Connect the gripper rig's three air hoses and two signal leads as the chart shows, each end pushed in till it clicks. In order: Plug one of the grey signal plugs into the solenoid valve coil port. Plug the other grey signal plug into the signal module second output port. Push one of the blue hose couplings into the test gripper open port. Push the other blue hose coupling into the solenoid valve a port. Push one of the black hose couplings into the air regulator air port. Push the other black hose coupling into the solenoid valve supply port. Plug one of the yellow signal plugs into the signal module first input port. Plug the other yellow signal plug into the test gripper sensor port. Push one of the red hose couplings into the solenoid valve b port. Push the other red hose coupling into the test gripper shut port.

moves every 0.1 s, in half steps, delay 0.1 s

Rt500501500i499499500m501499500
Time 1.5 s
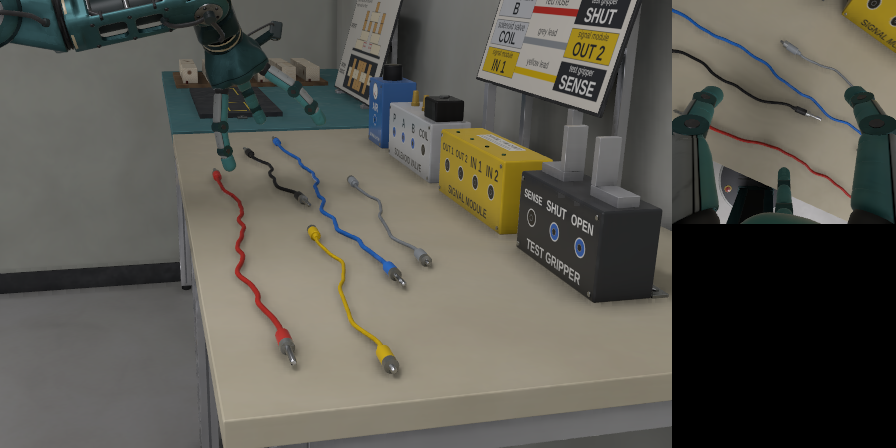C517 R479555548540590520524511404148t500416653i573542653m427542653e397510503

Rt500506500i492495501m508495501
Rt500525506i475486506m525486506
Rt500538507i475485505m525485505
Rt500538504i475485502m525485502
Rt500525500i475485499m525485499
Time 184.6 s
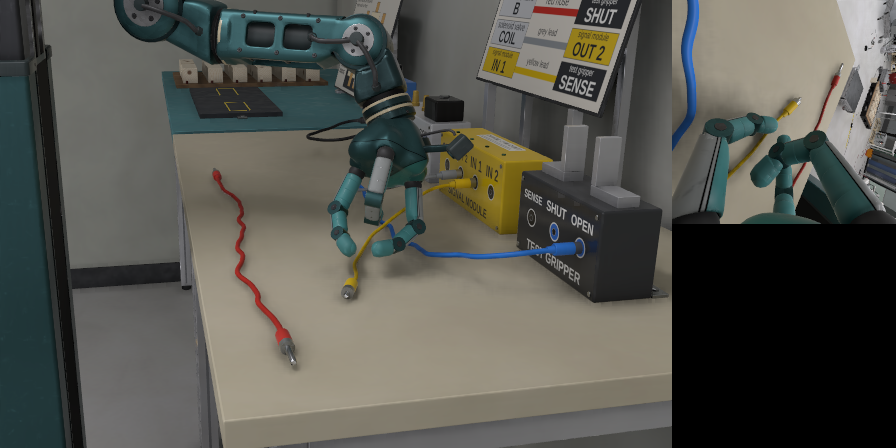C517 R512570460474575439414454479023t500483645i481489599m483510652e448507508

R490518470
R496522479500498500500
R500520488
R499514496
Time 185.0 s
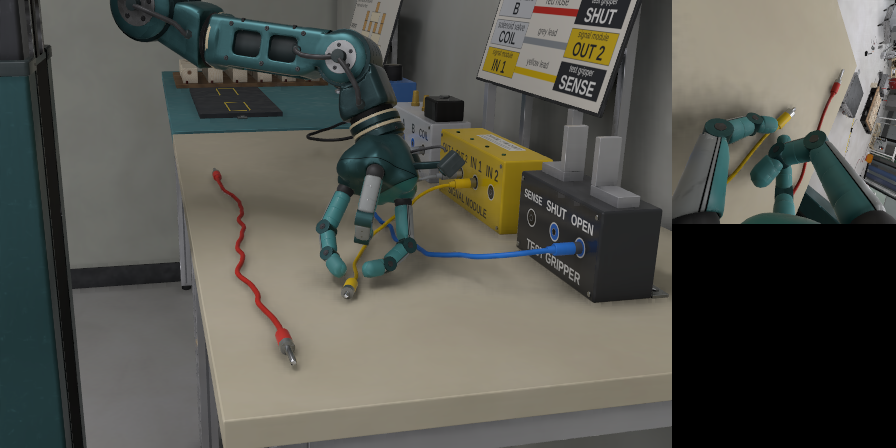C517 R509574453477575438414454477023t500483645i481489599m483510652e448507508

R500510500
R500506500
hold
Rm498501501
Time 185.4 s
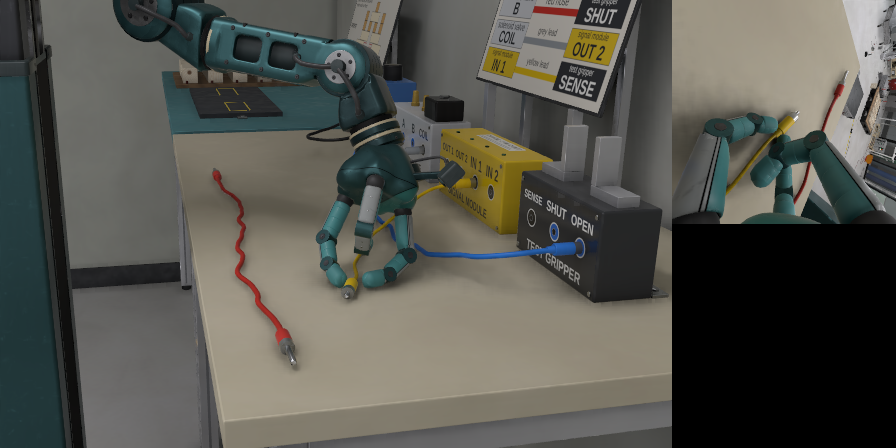C517 R509576452477575438414454477022t500483645i481489599m484509652e449507508

Rm497502502
Rm496502502
Rt500508501m497501502
Rm505497500
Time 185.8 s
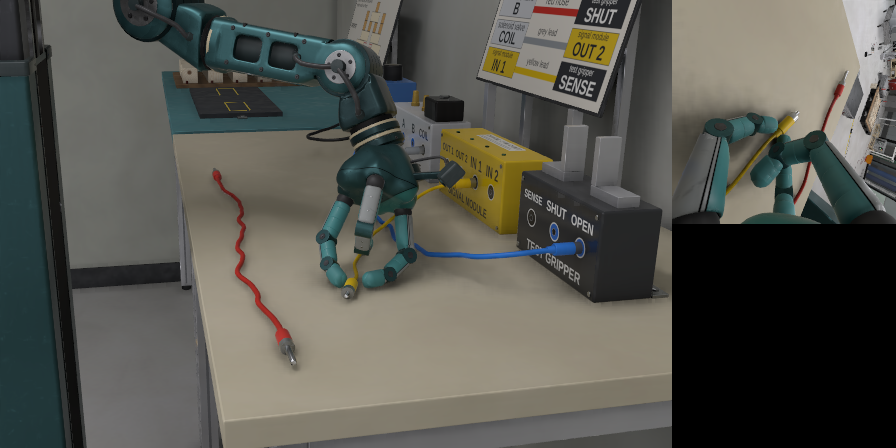C517 R509576452477575438414454477022t500483645i481489599m483510652e449507508

Rt500508500m509495496
Rt500510498m509495496
Rt500511497
Rt500513494m506497497
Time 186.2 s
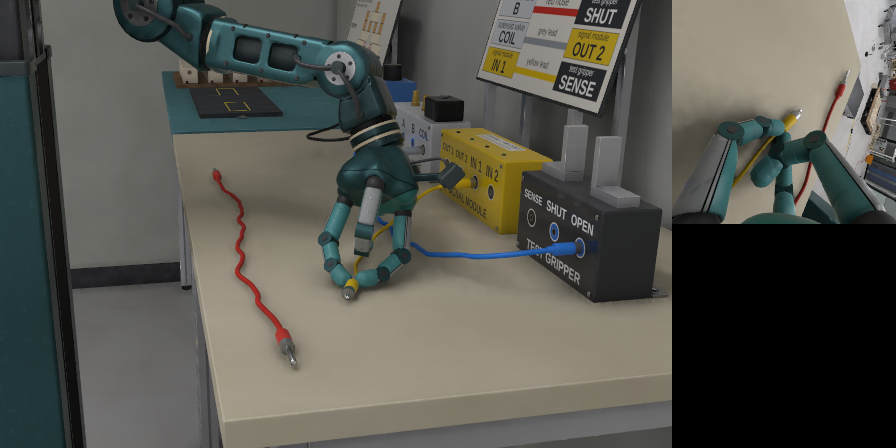C517 R509577452477575438414454477012t500492647i481489599m488507651e449507508

Rt500515492m507496497
hold
hold
Rm509495496
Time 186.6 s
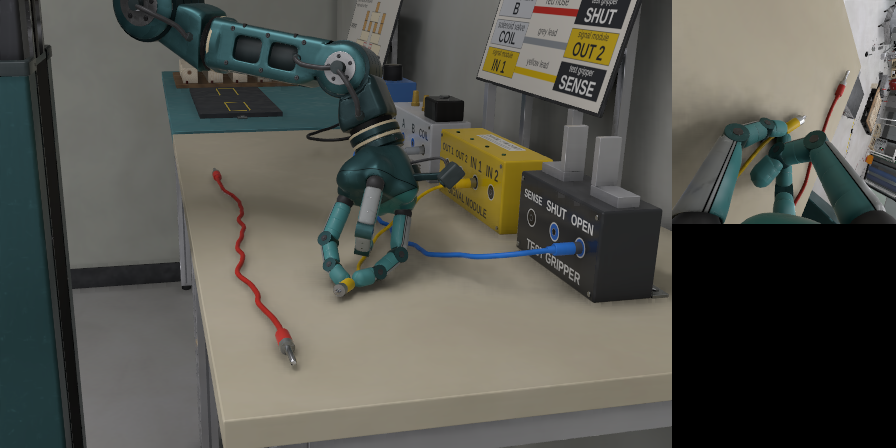C517 R509577453477575438414454477011t500495648i481489599m487508651e449507508

hold
hold
R500494500
R500486500
R502476499
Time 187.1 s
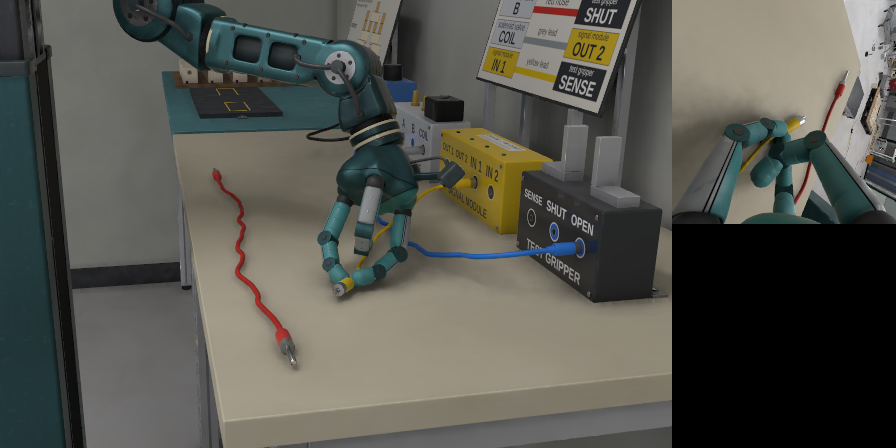C517 R509576453477575438414454477011t500496648i481489599m486508652e449507508

R502470499500498500500
R503468501500490500500
R504470502500478500500
R506474506498468501500
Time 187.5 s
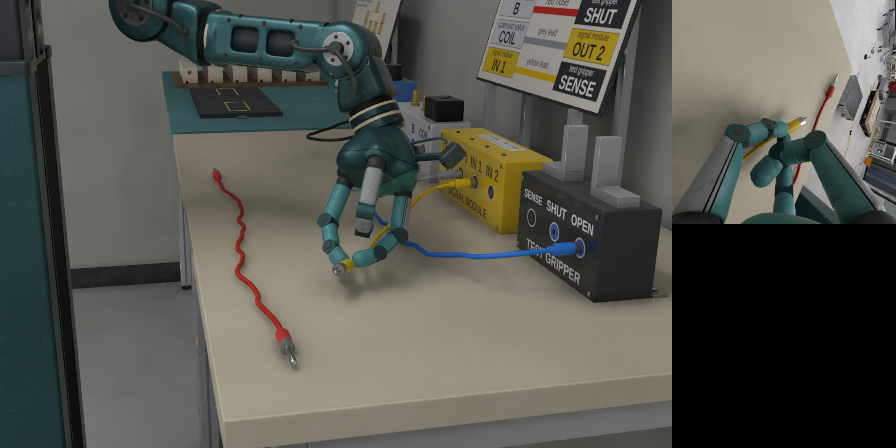C517 R510570453479575437415454474011t500496647i481489599m486508652e447507509

R511474510498460501500
R514474515500456500500
R519476514500454500500
R520480516500452500500
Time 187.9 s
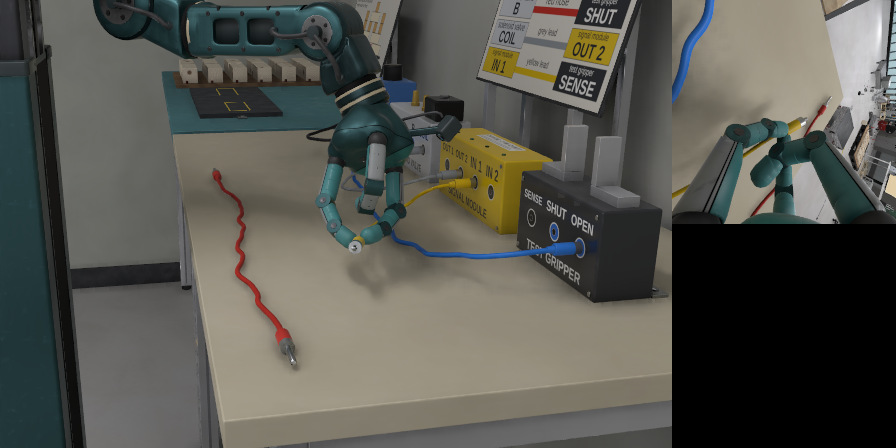C517 R512564455497575433426454451011t500497647i481489599m486508652e441507511

R523482516500452500500
R522486519500452500500
R522490519500452500500
R522494519500452500500
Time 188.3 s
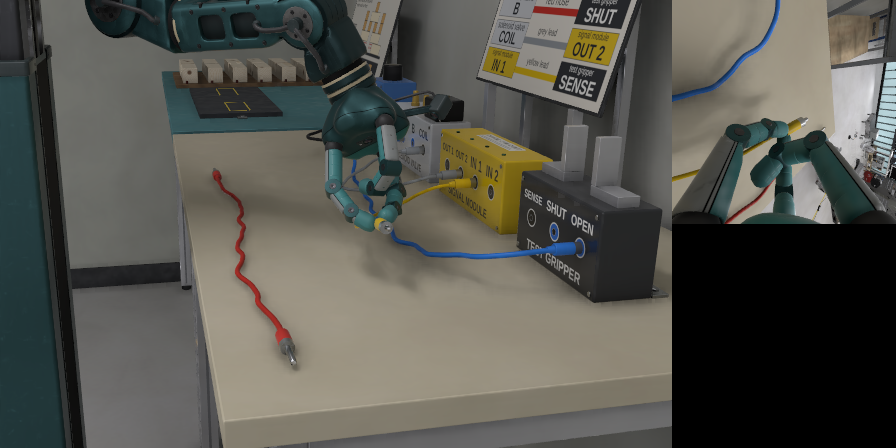C517 R518561459521575437448454428011t500497647i481489599m485508652e438507514

R525498520500452500500
R525498520500452500500
R522500519500452500500
R521500517501454502500
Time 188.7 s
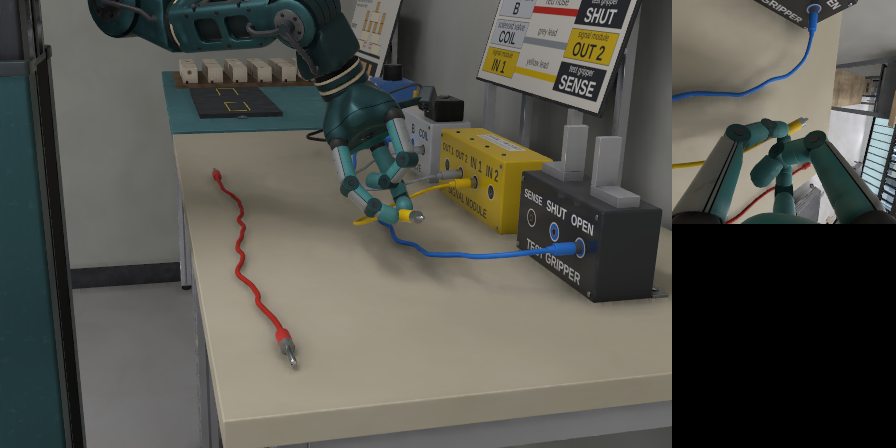C517 R523560463542574448476454415011t500497647i481489599m485508652e440507514

R521500517501454502500
R521500517500452500500
R521502517500452500500
R521502517500452500500
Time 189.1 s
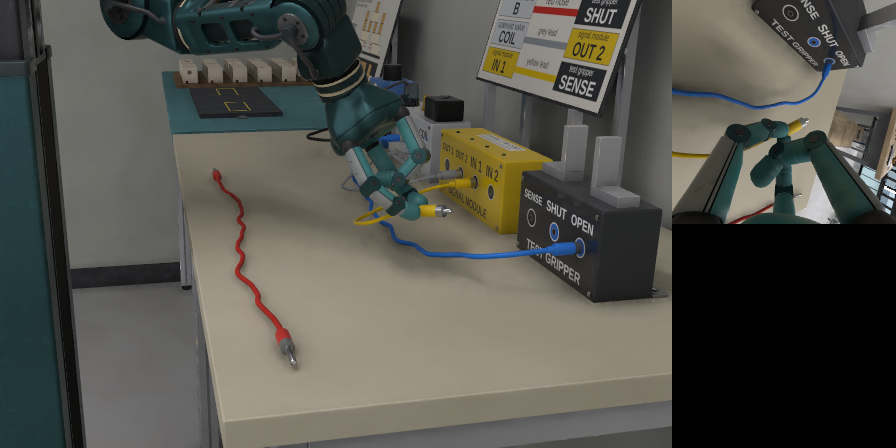C517 R528560468557575466508454412011t500497647i481489599m485509652e444507512

R520502516499452503500
R519502514501454504500
R519502514501454504500
R518502512501454504500
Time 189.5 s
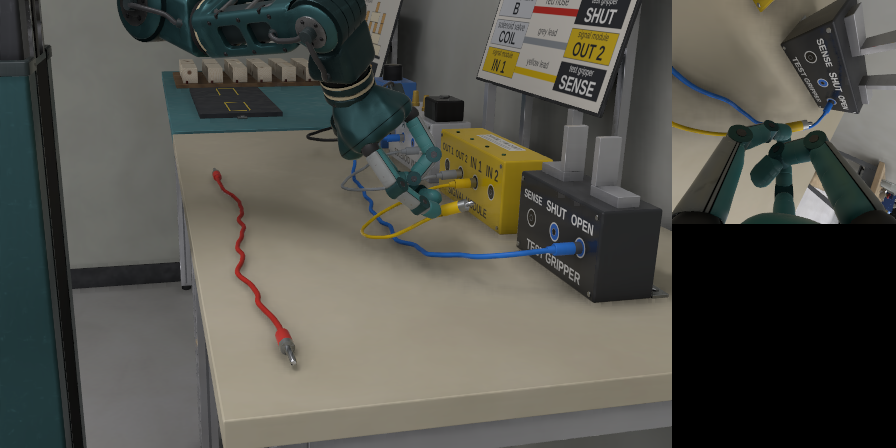C517 R533560472565575488539454420010t500504642i481489599m488507651e451507506

R517502511501452504500
R512504507500454507500
R509506506500458507500
R510516505499474506500
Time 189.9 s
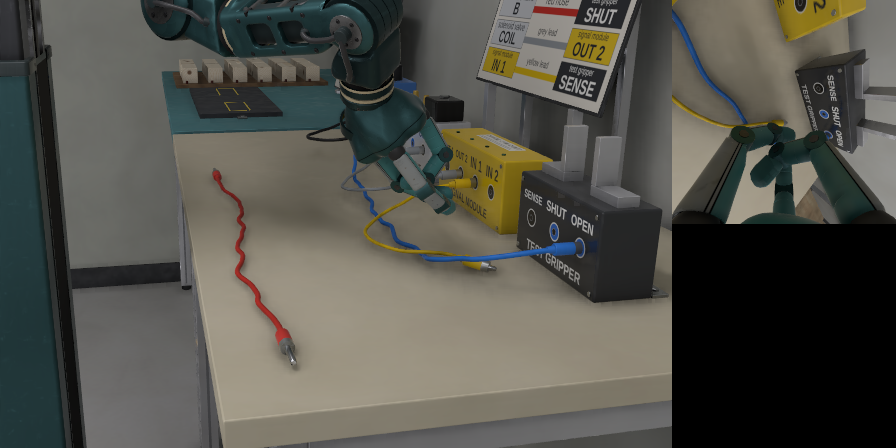C517 R536561475562578511566456438010t500506641i481489599m489506651e460506499

R512526504
R508522502
R503512501
hold
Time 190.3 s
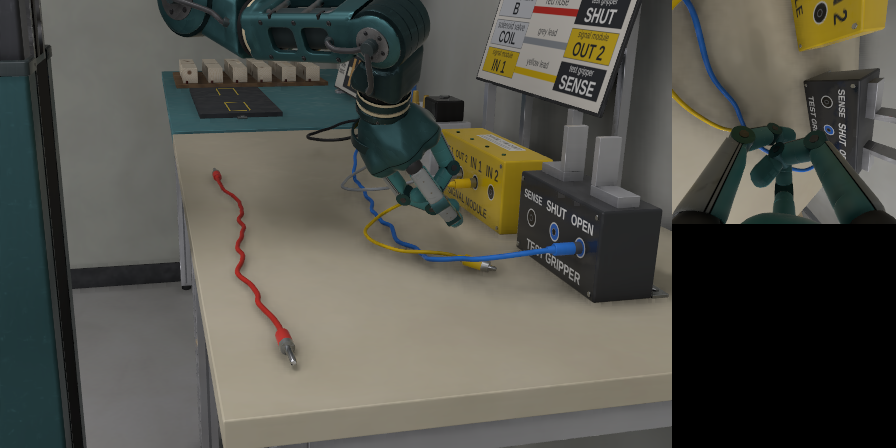C517 R538565476559579518573458447010t500506640i481489599m489506651e465505496

hold
R502500499
hold
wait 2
Rt500492502m494504502
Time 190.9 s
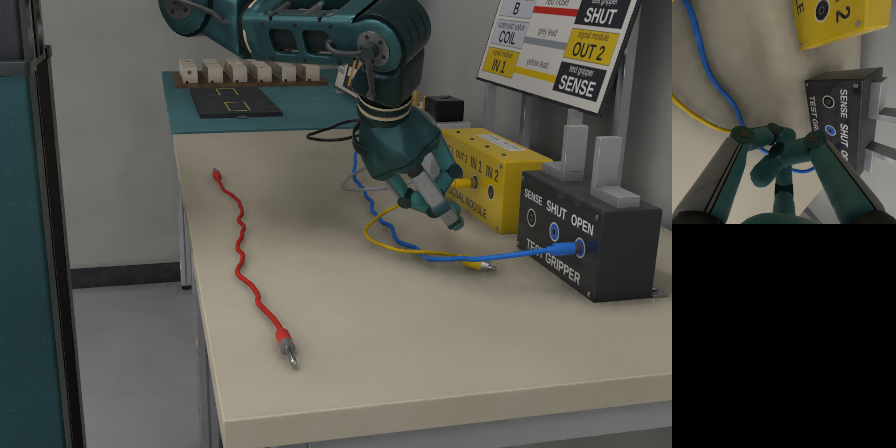C517 R538566476559579517573458447011t500506640i481489599m489506651e465505496

hold
hold
Rt500493501
Rt500493501
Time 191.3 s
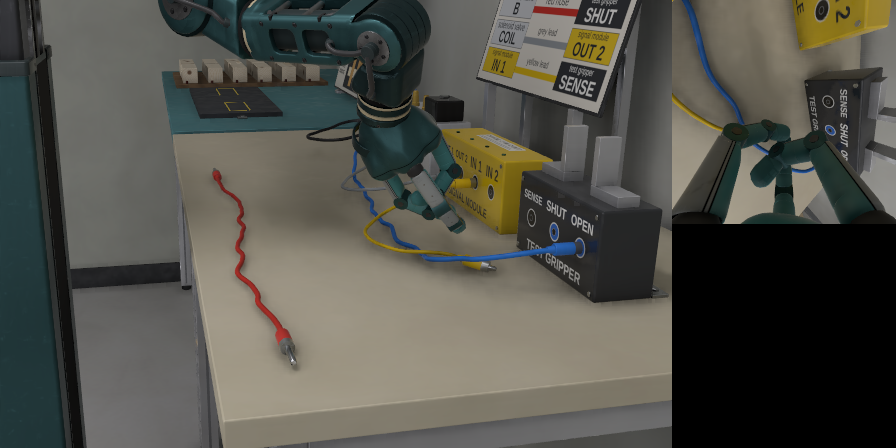C517 R538566476559579517573458446012t500498642i481489599m484509653e465505496

Rt500492501
Rt500491502
Rt500491503
Rt500493502
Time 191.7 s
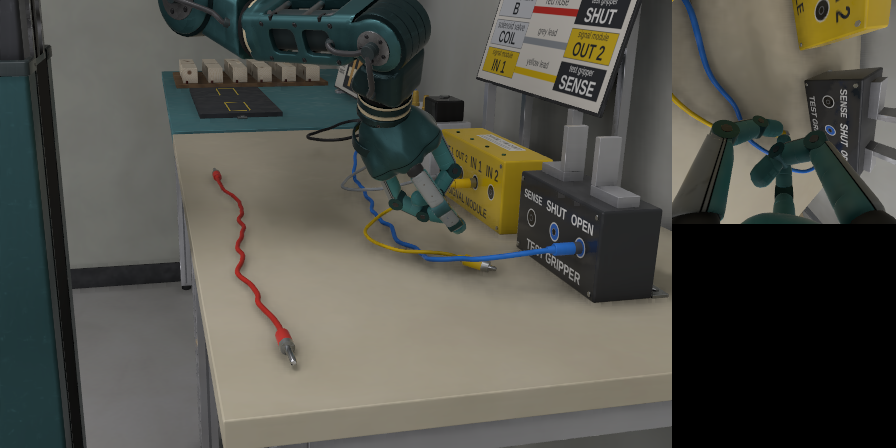C517 R538566476559579517573458446019t500488644i481489599m483510653e465505496

hold
hold
R498502501500510500500
R497504502499522498500
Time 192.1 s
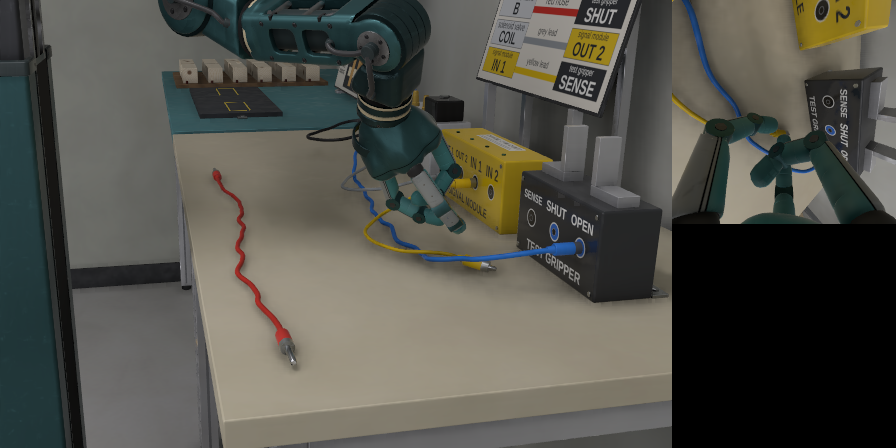C517 R538566476559579517573458446022t500483646i481489599m483510653e465505496

R496504505501536497500
R494504506501544497500
R492506505499548496500
R493506504498550497500
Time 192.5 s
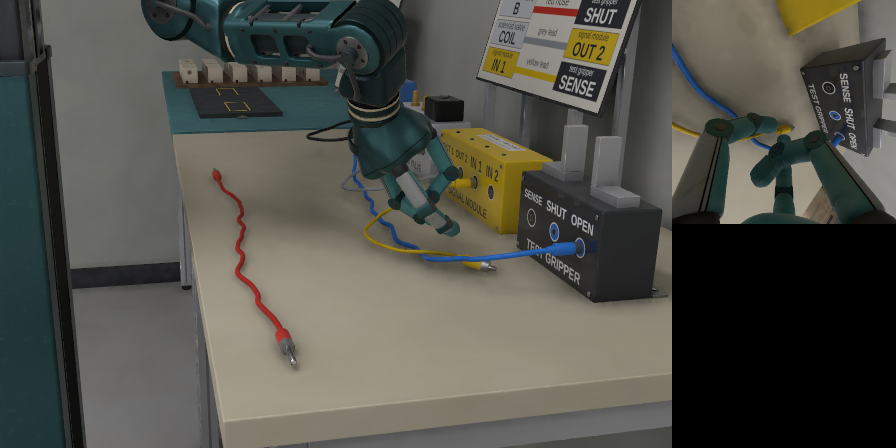C517 R537567476562578500554457428023t500483646i481489599m483510653e459506501

R496506505498550497500
R496506505499550496500
R494506506499550496500
R494506506501550497500
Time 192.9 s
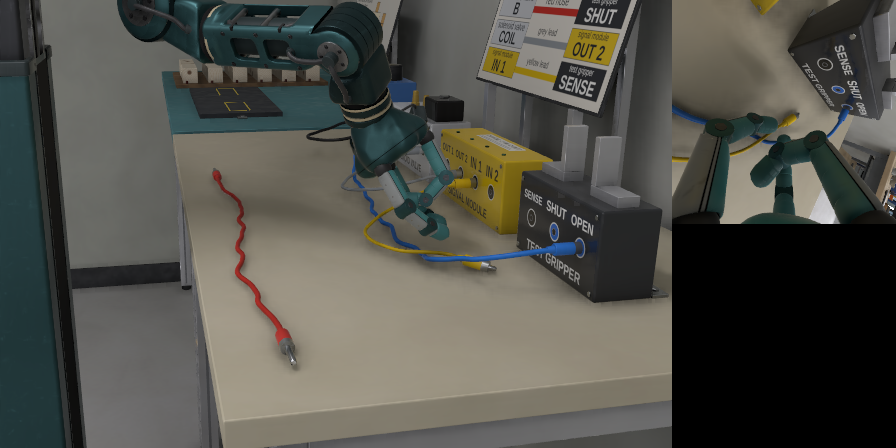C517 R536568476559577476523455414023t500483646i481489599m483510653e450507507

R495506503499548498500
R497506502498546497500
R498504504499536496500
R498502504501526497500
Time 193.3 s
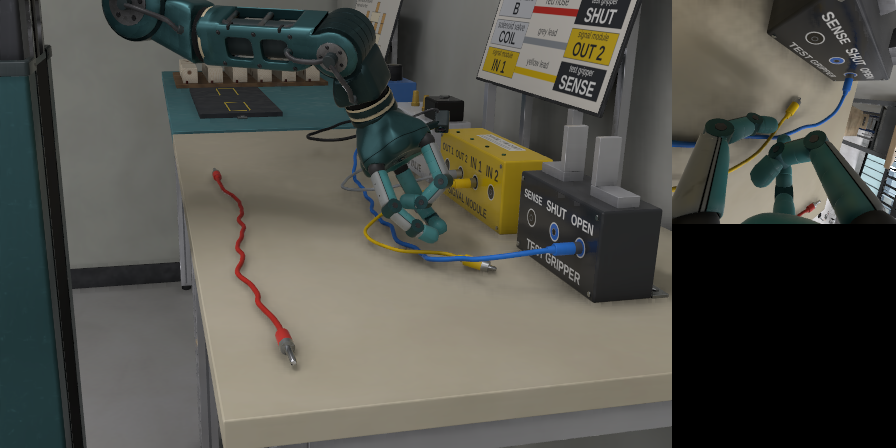C517 R535569477549575456491454412023t500483646i481489599m483510653e445507509

hold
hold
R500500500500500500500
hold
hold
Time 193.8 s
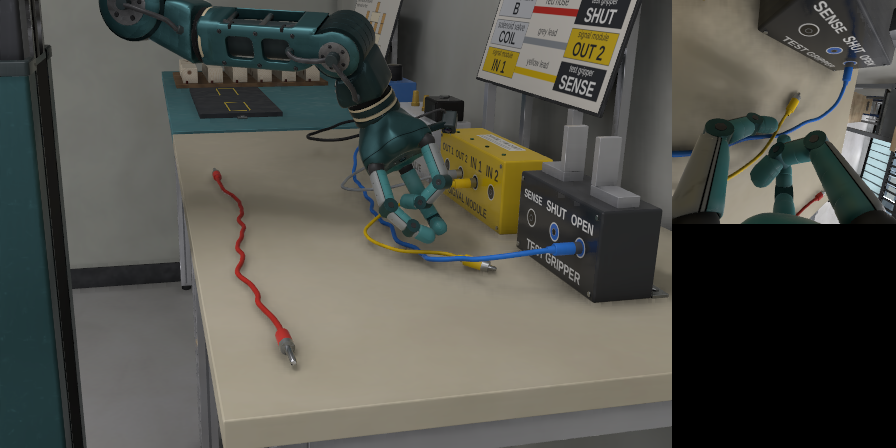C517 R535570477545575452483454413023t500483646i481489599m483510653e444507510

R510504489500494500500
R518508476500486500500
R523510469500482500500
R524512468500482500500
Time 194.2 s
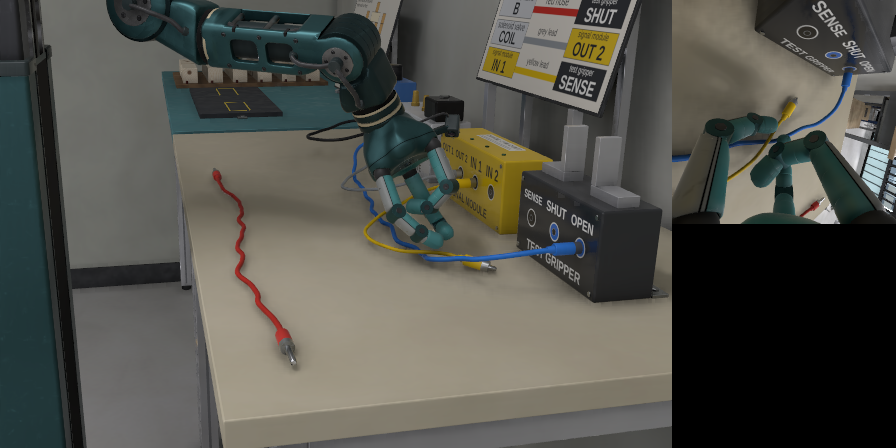C517 R537571474548575455489454412023t500483646i481489599m483510653e447507509

R522518476
R517522489
R509520496
R504514499
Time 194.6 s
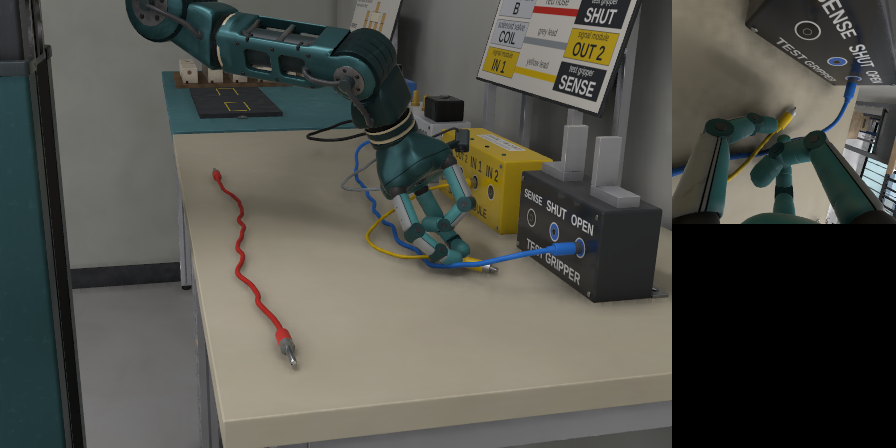C517 R542575470551575458494454411023t500483646i481489599m483510653e453507506

R500510500
R500508500
hold
Rm499501500
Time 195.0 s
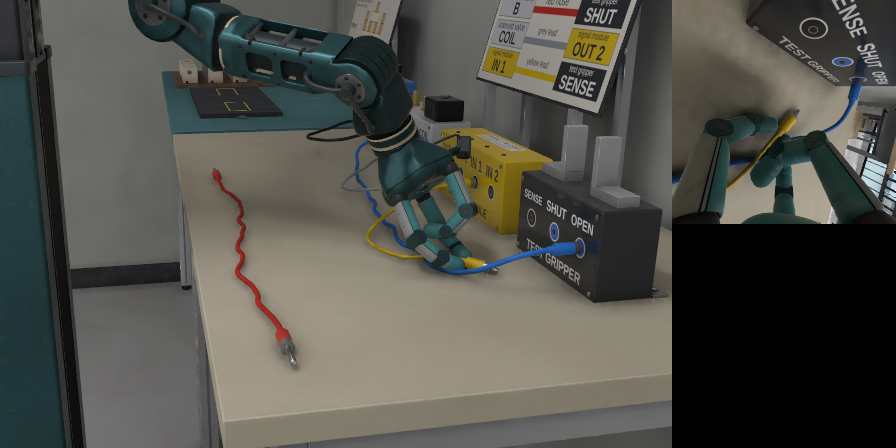C517 R542576469551575458494454412022t500483646i481489599m484509652e454507505

Rm498501500
Rm497502501
Rm496502502
R499500498m495503502
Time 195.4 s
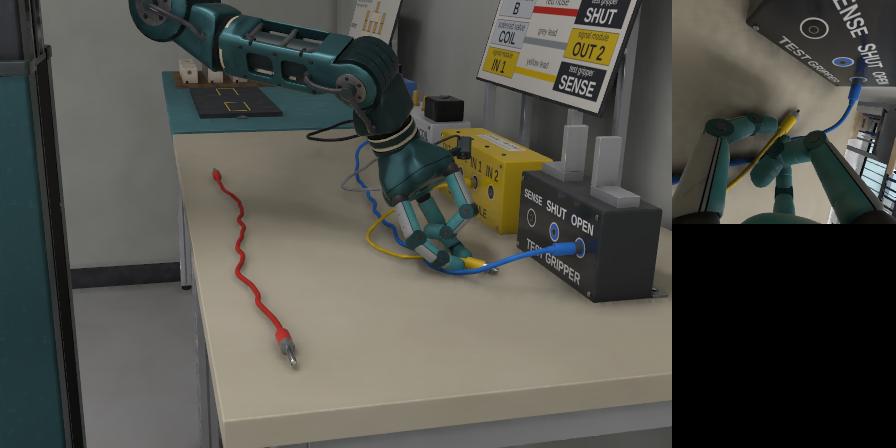C517 R542576469551575457494454412022t500483646i481489599m483510652e454507505

R501498494m495503503
R501502494
R501506497m498501502
Rm499500501
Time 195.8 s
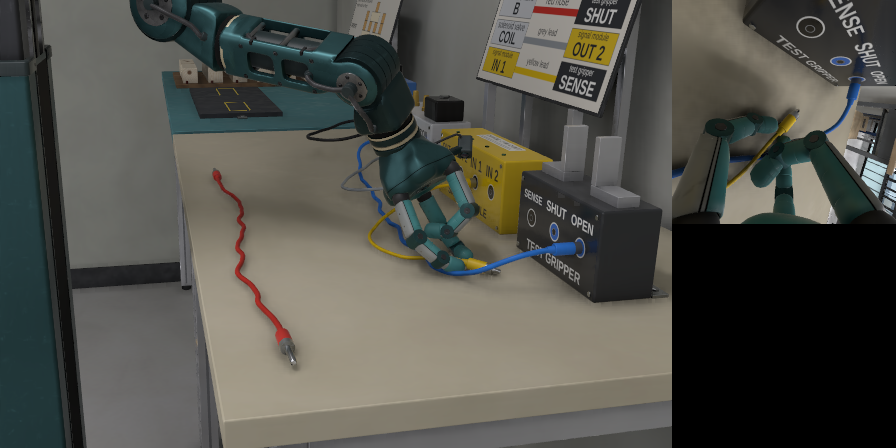C517 R542576469551575458494454411024t500483646i481489599m482511653e455507505

Rm500500501
Rm501500501
Rm501500500
Rt500508501m498501500
Rm505497500
Rt500509500m510494495
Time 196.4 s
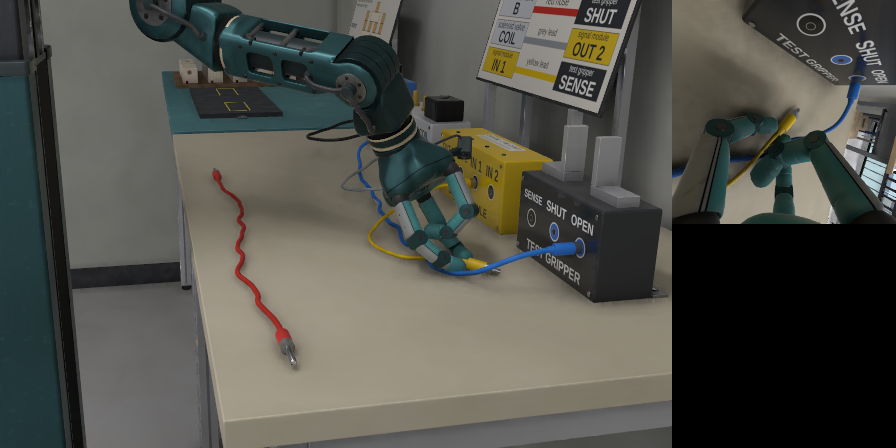C517 R542576469551575457494454412021t500484646i481489599m484509653e455507505

Rt500511498
Rt500512496m507496496
Rt500513494m507496497
Rt500510494m508495496
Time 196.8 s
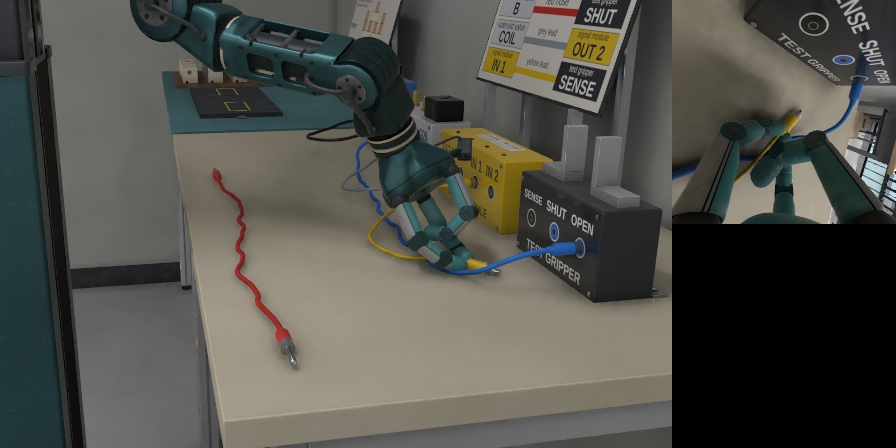C517 R542577469551575458494454411012t500494647i481489599m487507651e455507505

Rt500508495
Rm510495495
Rt500506496m511495495
Rm511495495
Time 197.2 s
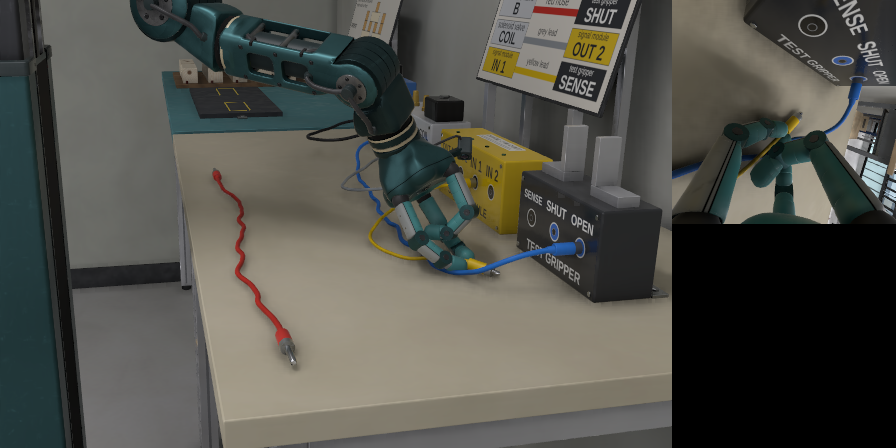C517 R542576469551575458494454411011t500496646i481489599m486508652e455507505

hold
hold
R502496499
R502488499500498500500
R500478500499492498500
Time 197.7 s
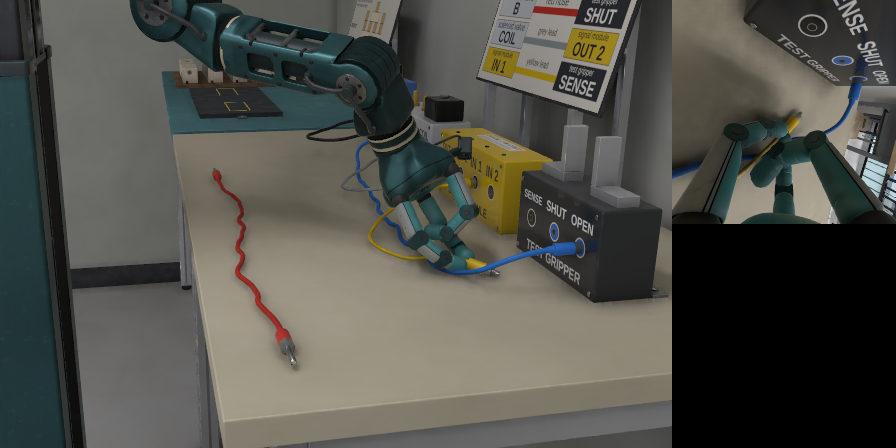C517 R542576469551575458494454411012t500496646i481489599m486508652e455507505

R496474501500482500500
R491474504500472500500
R490478507500466500500
R489484509500464500500
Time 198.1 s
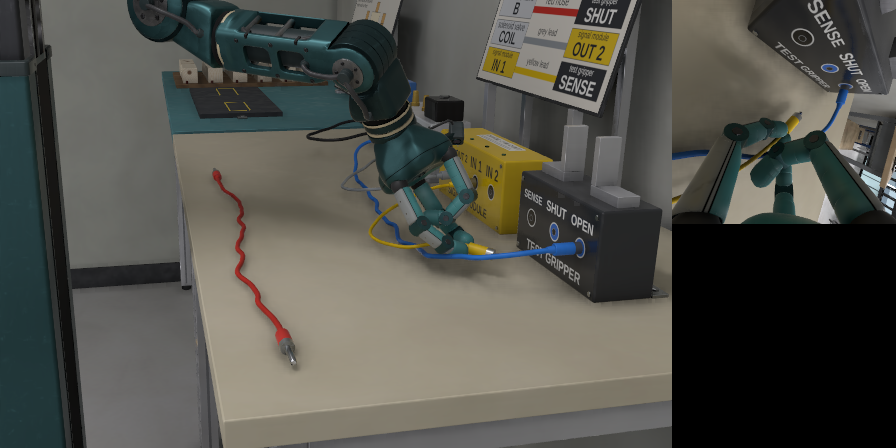C517 R542571469556575464505454411012t500496646i481489599m486508652e453507505

R492488513500464500500
R492490513500464500500
R493494512498462501500
R495496510498462501500
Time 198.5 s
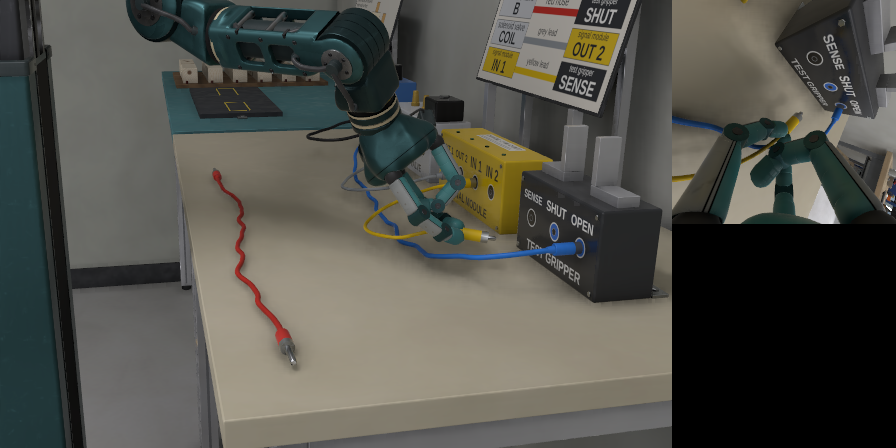C517 R539568472564575481529454416011t500496646i481489599m486508652e454507505

R497496509498464501500
R497496507500464500500
R495498508501464502500
R497498507501472502500
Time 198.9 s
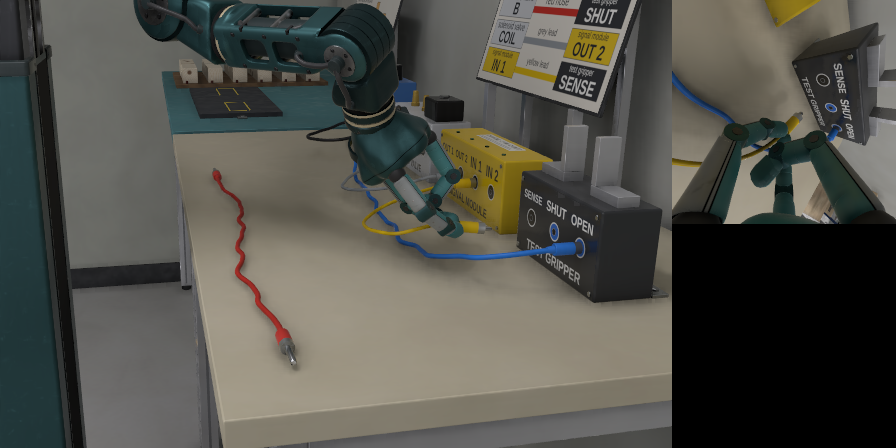C517 R539567475567575499551453428011t500496646i481489599m486508652e457507502

R498498504500482500500
R498498501500490500500
R498498501500494500500
hold
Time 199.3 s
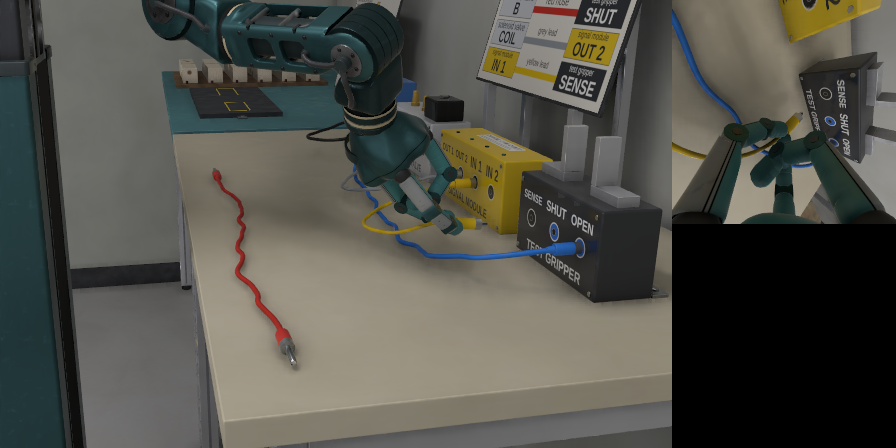C517 R538567476566575509562453437011t500496646i481489599m486508652e459506500

hold
hold
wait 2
R518500505502500496500
R534502509503502491500
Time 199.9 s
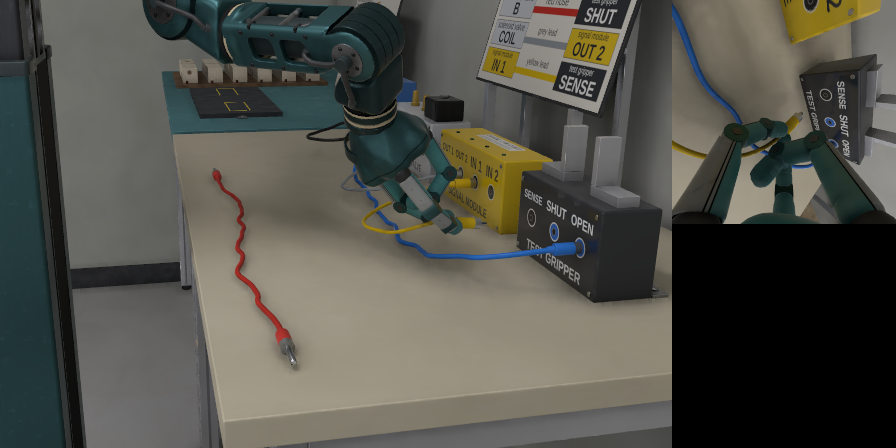C517 R538567476566574510562453437011t500496646i481489599m486508652e460506499

R545502511504502488500
R548500512504500488500
R540498510502500492500
R527498504
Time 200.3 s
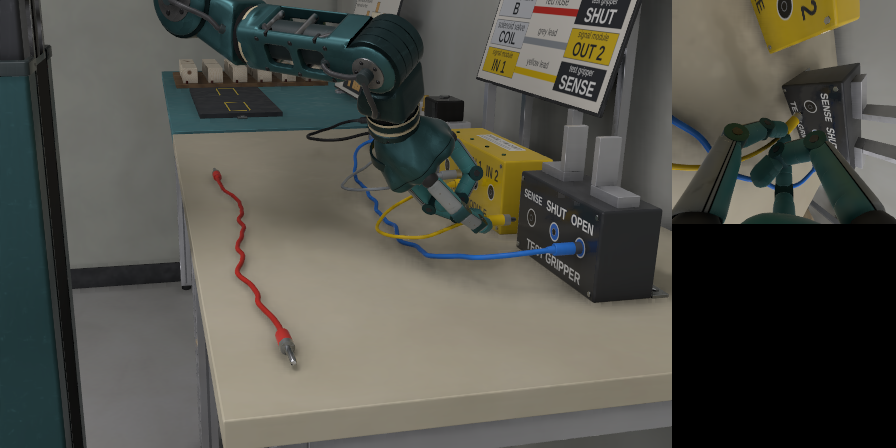C517 R548567479572568512558450436011t500496646i481489599m486508652e463505498

R517500504
R511500502
R510500501
R508500502
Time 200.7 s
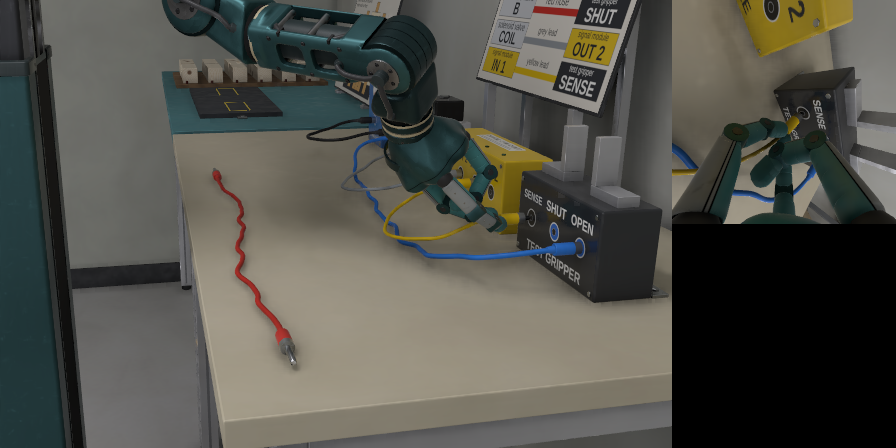C517 R552567479572568512558450435011t500496646i481489599m486508652e466505497

R509500503
R511498502
R511498502
R511500502
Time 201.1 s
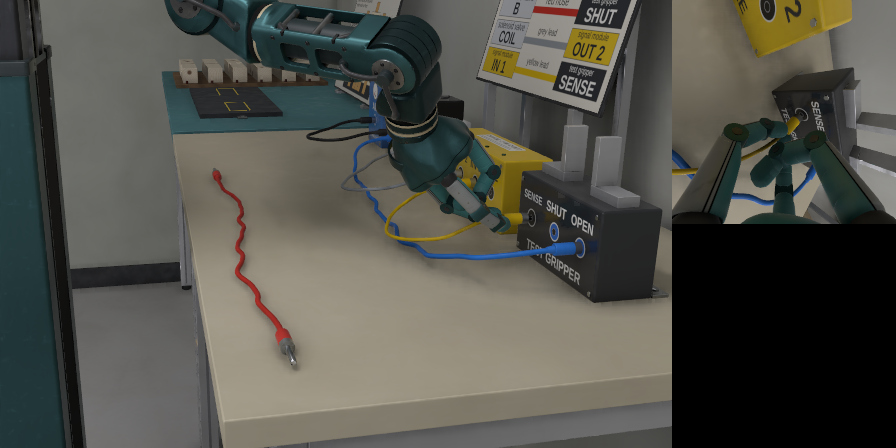C517 R553567480572568512558450435011t500496646i481489599m486508652e467504496

R511500502
hold
hold
R516498502
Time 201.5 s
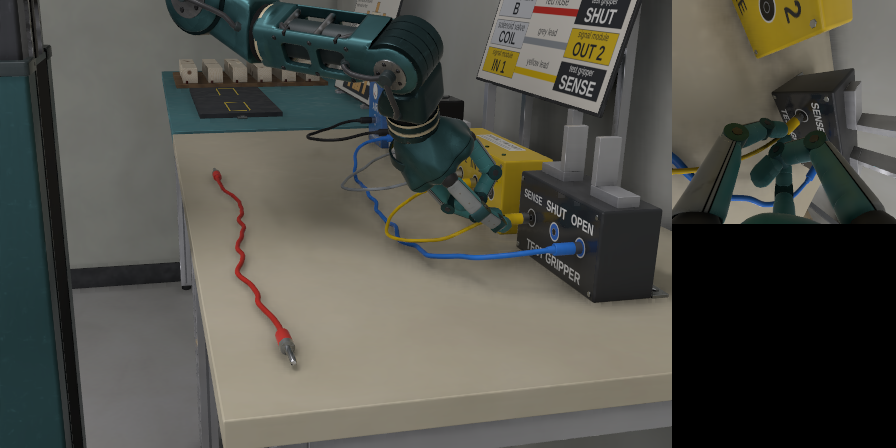C517 R553567480572569512558450435011t500496646i481489599m486508652e467504496

R522498505
R527496504
R531496504
R529498505
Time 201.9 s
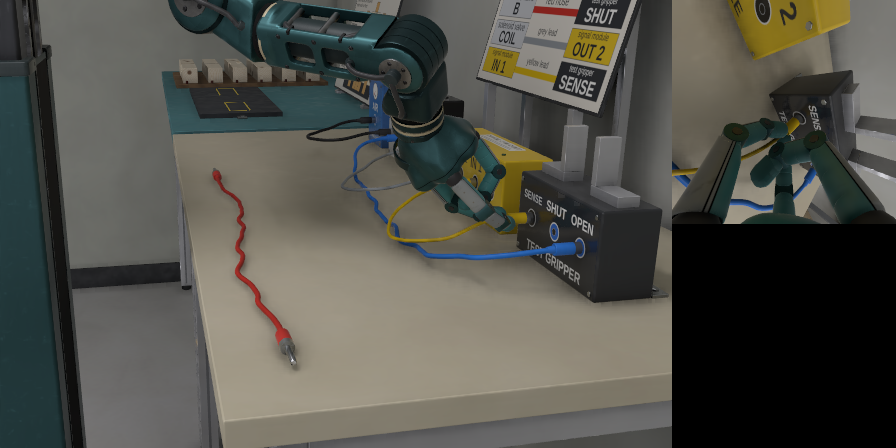C517 R554567480572569512558451435012t500496645i481489599m486508652e469504496

R531496504
hold
R528498503
R517498501
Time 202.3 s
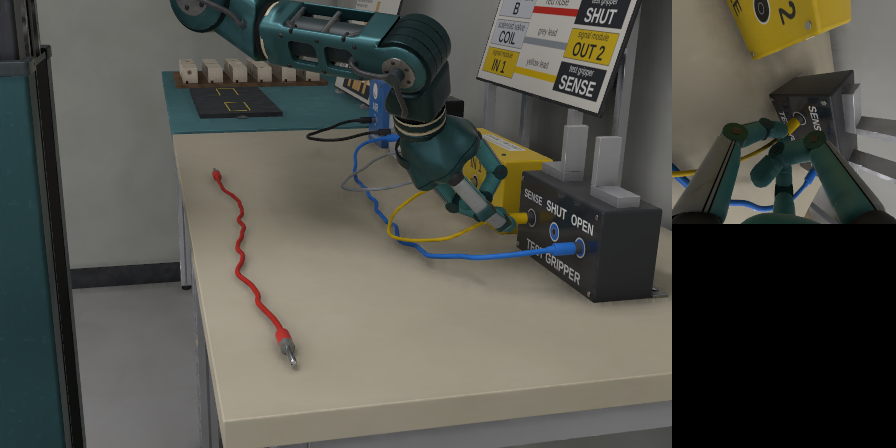C517 R554567480571569511558451435012t500496645i481489599m486508652e470504495

R504498499
R496498498
R489498498
R489500498
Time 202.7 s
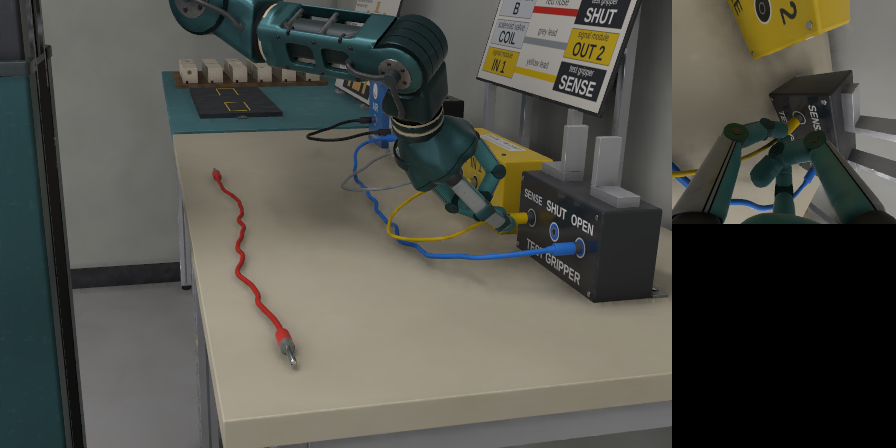C517 R554567480572568512558450435012t500496646i481489599m486508652e468504496

hold
R492500498
hold
Rt500494499m498501500
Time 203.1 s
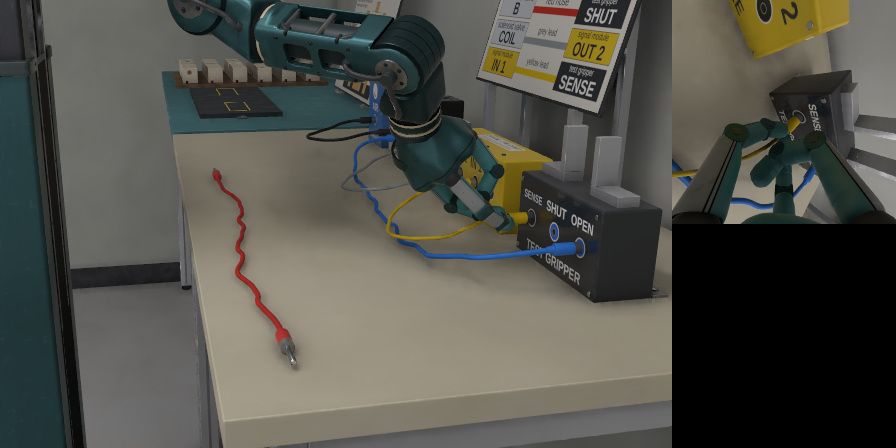C517 R554567480573568512558449436011t500497646i481489599m486508653e467504496

Rt500492501m496503500
Rt500492501m495503499
Rt500492501
R499500503t500492500m499500500
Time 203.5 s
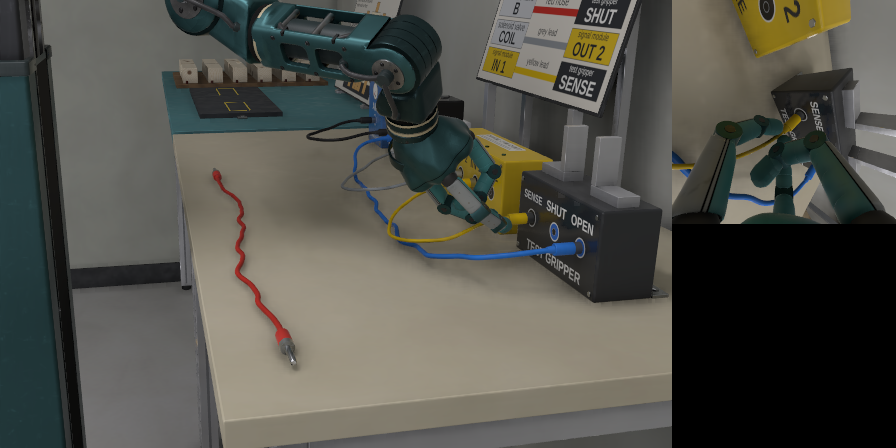C517 R553567480572568512558450436019t500489647i481489599m482510652e467504496

Rt500493500m501499501
Rt500498499
hold
hold
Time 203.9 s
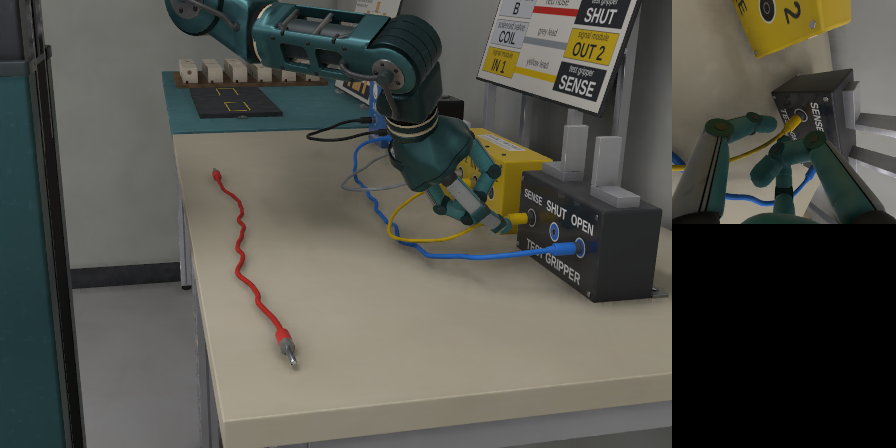C517 R553567480572568512558450435024t500482646i481489599m482510653e467505496

hold
R492482498
R482462498
R468450499499494498500
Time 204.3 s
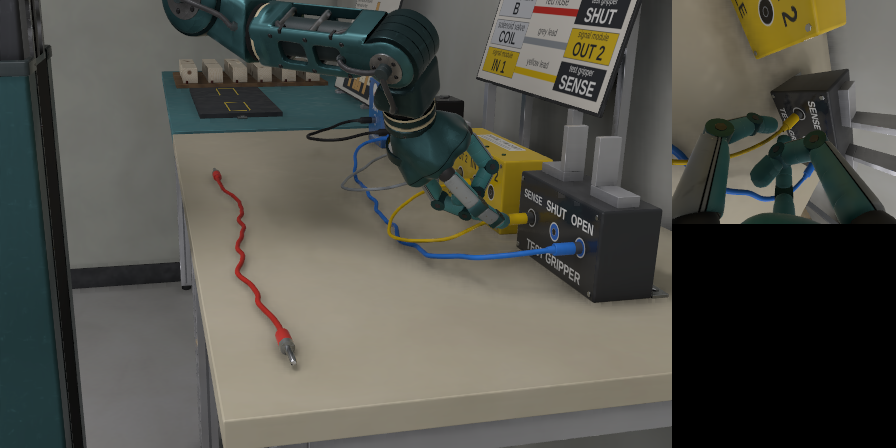C517 R551564480572568512558450435023t500483645i481489599m483510653e466505497

R456450510497484499500
R452466536494472499500
R451484568493464497500
R451496587495462496500
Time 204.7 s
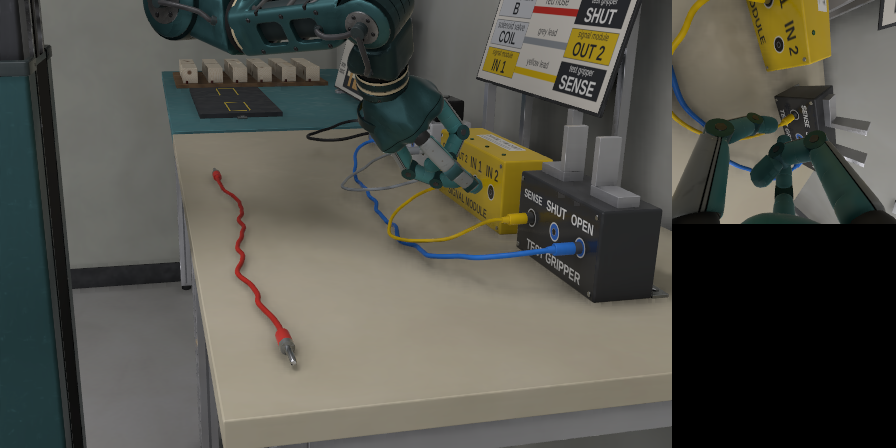C517 R542555485570568520566448446023t500483645i481489599m483510653e460506500

R453502593495462496500
R451502594496464498500
R450502592496466498500
R449502590499466498500
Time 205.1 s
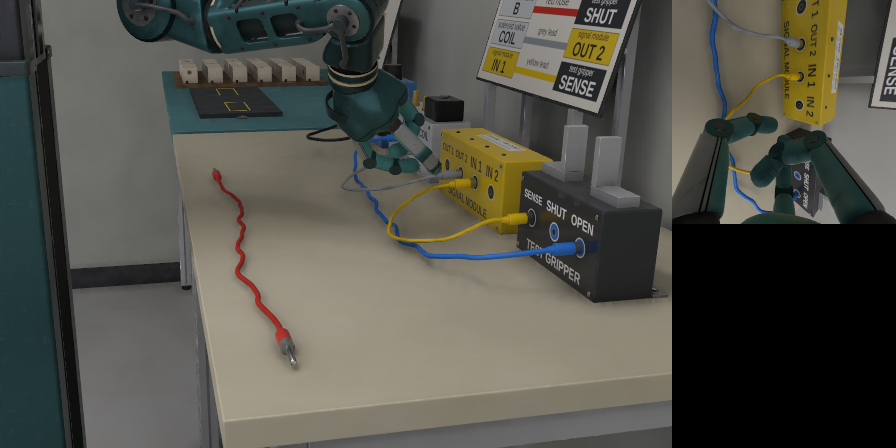C517 R531555506564568536577444468023t500483645i481489599m483510653e450507507

R449500590499466498500
R447500592497466499500
R447500592498464501500
R445500588498464501500
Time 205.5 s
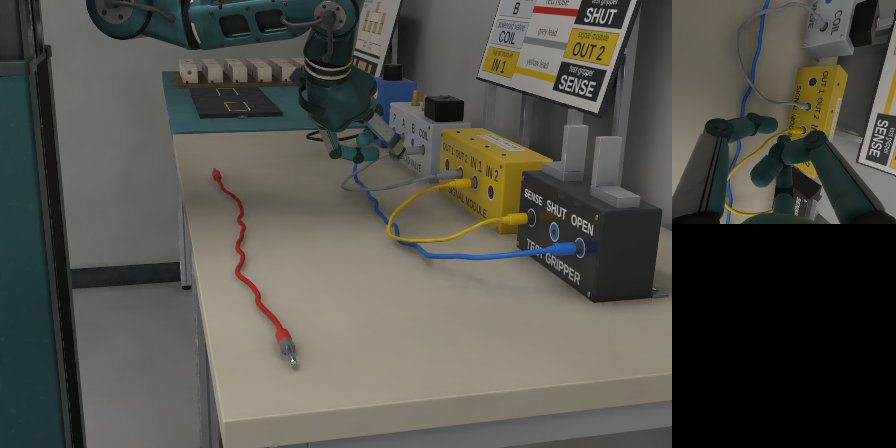C517 R519555526554568550582443490023t500483645i481489599m483510653e440507510

R443500585499464503500
R440500584499462503500
R436502582498460504500
R430504576496462505500
